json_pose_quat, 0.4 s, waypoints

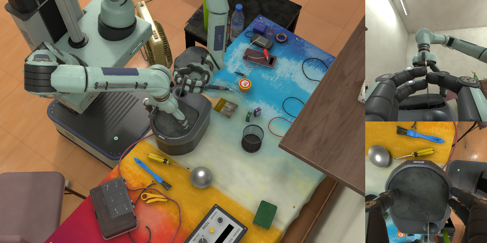R 543 -108 859, 0 8 -100, -100 -2 0, 123, tips 0 -79 177, 15 66 178, -15 66 178. L 530 18 911, 3 -85 52, -100 -3 0, 0, tips 0 11 158, 15 -7 160, -15 -7 160. Camera 1104 -688 2341, -30 35 -89, 82 58 -4
{"right": {"position": [0.543, -0.108, 0.859], "rotation": [0.028, -0.713, 0.700, 0.028], "gripper": 0.123, "thumb": [0.000, -0.079, 0.177], "index": [0.015, 0.066, 0.178], "middle": [-0.015, 0.066, 0.178]}, "left": {"position": [0.530, 0.018, 0.911], "rotation": [0.606, 0.354, -0.341, 0.626], "gripper": 0.000, "thumb": [0.000, 0.011, 0.158], "index": [0.015, -0.007, 0.160], "middle": [-0.015, -0.007, 0.160]}}

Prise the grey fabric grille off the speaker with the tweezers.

{"right": {"gripper": 0.152, "thumb": [0.000, -0.117, 0.159], "index": [0.015, 0.108, 0.167], "middle": [-0.015, 0.108, 0.167]}, "left": {"position": [0.530, 0.017, 0.911], "rotation": [0.605, 0.355, -0.342, 0.625], "thumb": [0.000, -0.012, 0.141], "index": [0.015, 0.014, 0.144], "middle": [-0.015, 0.013, 0.147]}}
